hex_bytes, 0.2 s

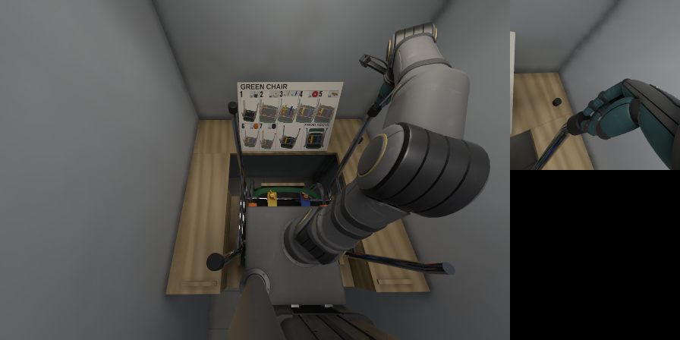R 392 375 433, -1 100 -3, 87 2 49, 6, tips 13 29 105, 20 48 106, 5 48 105. Base. Head 0 62. Camera 835, 0 88 47, 100 0 0

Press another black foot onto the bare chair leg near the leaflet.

8037FC83B800800800FFF8088637DA7F37BB7DF8007C87E1800800800800800
